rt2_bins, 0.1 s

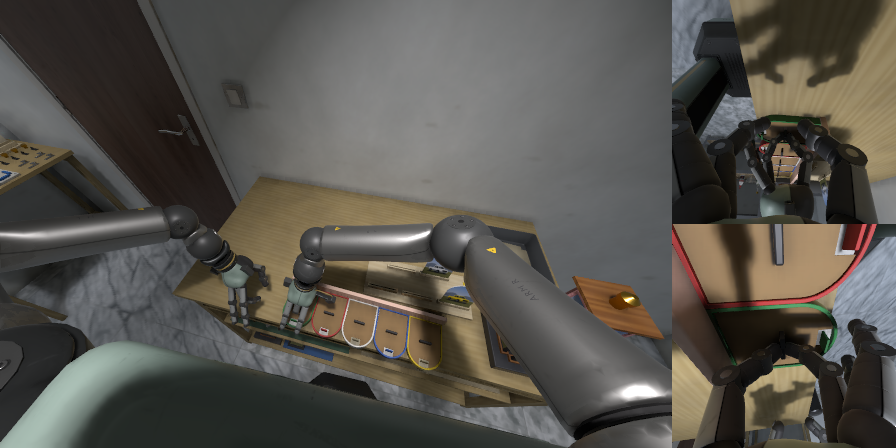R 364 183 32, -7 22 -97, -100 4 8, 0, tips 0 -10 142, 23 78 145, 0 6 146, -23 78 145. L 365 302 80, -3 -38 -92, 100 -8 0, 31, tips 0 25 145, 23 -103 129, 0 -23 147, -23 -103 129. Base. Head 11 50. Camera 128 16 744, 63 12 -77, 19 -98 0

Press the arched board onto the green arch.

0 128 128 128 128 128 128 255 128 124 131 128 128 128 128 135 137 128 128 128 128 128 128 128 128 128 194 128 128 128 128 128 128 128 128 128 128 128 128 128 128 128 128 128
